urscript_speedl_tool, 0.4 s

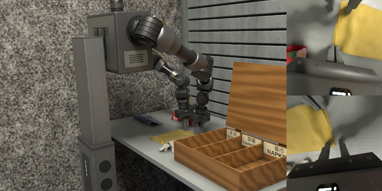R 284 624 1838, -13 99 7, 87 7 49, 29. L 223 621 1925, 6 99 -10, -87 0 -49, 3. Base. Camera 639, -1 21 98, 100 6 0

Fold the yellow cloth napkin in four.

speedl(in_tool([0.001, -0.010, 0.002, 0.00, 0.00, 0.00]), a=5) # right
rq_move(255) # right
speedl(in_tool([0.000, 0.000, 0.000, 0.00, 0.00, 0.00]), a=5) # left
rq_move(255) # left
set_base([0.000, 0.000, 0.000])
